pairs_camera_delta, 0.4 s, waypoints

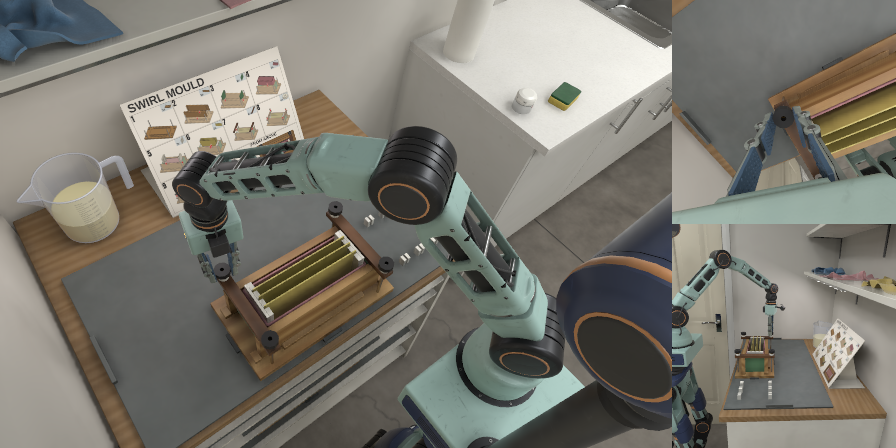R -231 91 998, -7 58 81, 90 -31 30, 32. Base. Camera 1052, 8 -57 -82

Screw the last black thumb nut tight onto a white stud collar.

position x=+0 y=-4 z=+0 rotation rx=-2.8 ry=+28.6 rz=+41.4 grip=-32 | base forward=+0 left=+0 turn_left=+0.0
